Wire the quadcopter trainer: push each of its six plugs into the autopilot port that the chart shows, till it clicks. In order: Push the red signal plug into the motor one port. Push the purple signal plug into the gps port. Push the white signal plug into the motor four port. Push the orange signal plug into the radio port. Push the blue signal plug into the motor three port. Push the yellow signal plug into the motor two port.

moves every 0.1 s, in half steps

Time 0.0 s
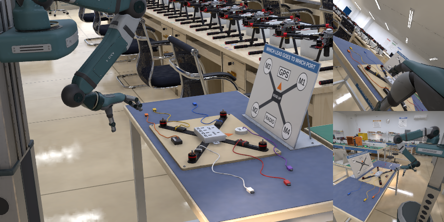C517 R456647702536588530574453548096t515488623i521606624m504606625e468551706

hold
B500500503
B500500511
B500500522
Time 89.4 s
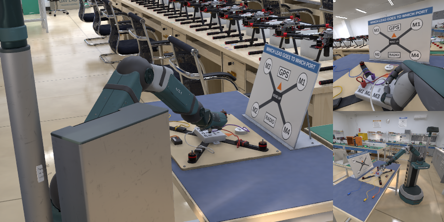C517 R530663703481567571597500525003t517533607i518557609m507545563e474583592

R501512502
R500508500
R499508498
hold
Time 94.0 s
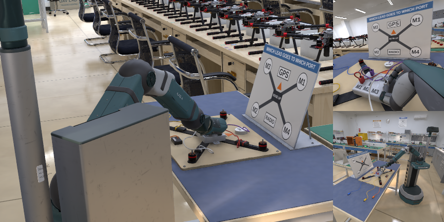C517 R530667703482567572597500525003t520533607i519557609m507545563e475585594

hold
Rt500513493i503485490
Rt500505498i501495497
Rt500499500i500501500
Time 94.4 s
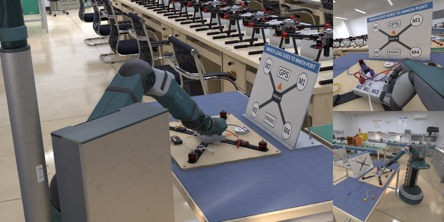C517 R530667703482567572597500525003t519533607i519557609m507545563e475585594

Rt501496501i500503500
Rt500495501i499505500
hold
Rt499500499i499504499m500499503
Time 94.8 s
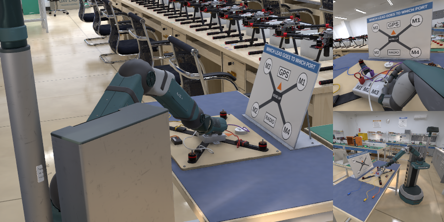C517 R530667703482567572597500525010t520528608i518562609m507545563e475585594

Rt499503499i500502499m500499507
R498498501i500501499m500499508
R498486501t499502499m500499507
R499474498t499497499i500503499m499500505
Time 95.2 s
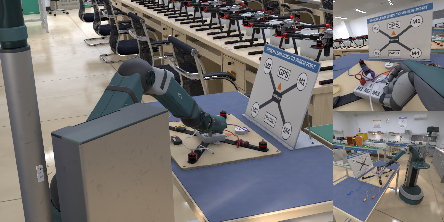C517 R530666704482567572597500525008t519531607i518563608m507543571e474584593

R500460497
R500452500t499497500
R500444500m500500501
R496444501
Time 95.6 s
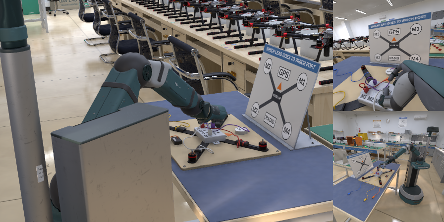C517 R530654703482567572597500525012t517528606i518566607m506543574e473580590

R472450508502496499500
R448462513503492497500
R444478514503492497500
R452490512504492499500
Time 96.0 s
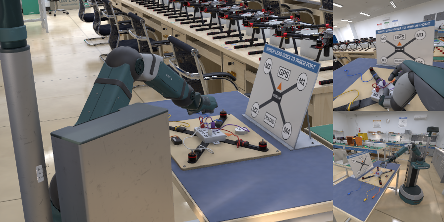C517 R520647706479566573596498530012t517528607i518566607m506543574e468575588

R472498508
hold
hold
hold
B503500498
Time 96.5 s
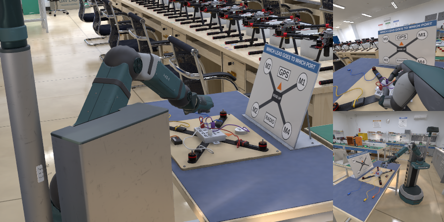C517 R518647706478565573595498530012t517528607i518566607m506543574e467574588

B512500494
B525500488
B537499481
B547499475
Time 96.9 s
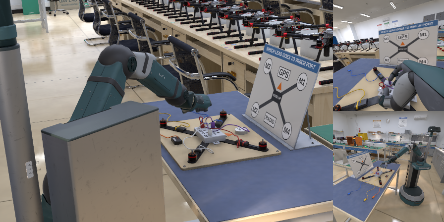C517 R517647711480565574596498528012t517528607i518566607m506543574e462574594

R502500499 B556499473
B561498471
B563498469
R503502500500500500500 B562498471
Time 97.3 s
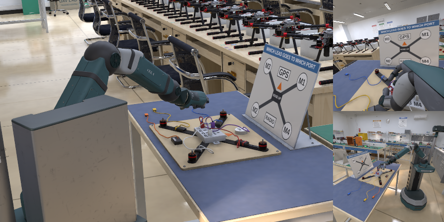C517 R515647723487565575598498519012t517528607i518566607m506543574e450574611

R502500499 B559498473
B552499476
B543499481
B532499485
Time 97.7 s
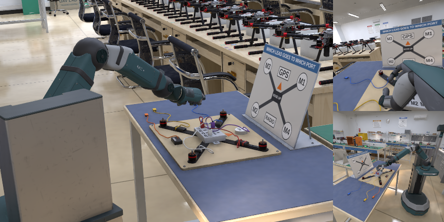C517 R514647734493565576599498512012t517528607i518566607m506543574e441574627

R500500500 B520500491
B509500498
B509500501
B520500501
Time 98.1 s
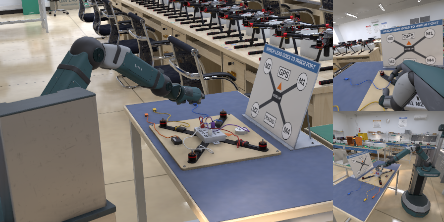C517 R513647737494565576599498510012t517528607i518566607m506543574e438574632

B534500501
B545500501
B553500501
B560500501
